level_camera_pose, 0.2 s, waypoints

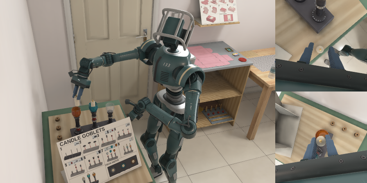R -336 955 1336, -28 87 -41, -83 -1 56, 24. L -20 1137 1352, -42 86 28, 55 0 83, 40. Base. Camera 2115, 2 56 83, 100 -3 0
R416739584472587459417499556024 L495784588458586528555500583040 B500500500

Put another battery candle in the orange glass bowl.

R415740583472587459417499556014
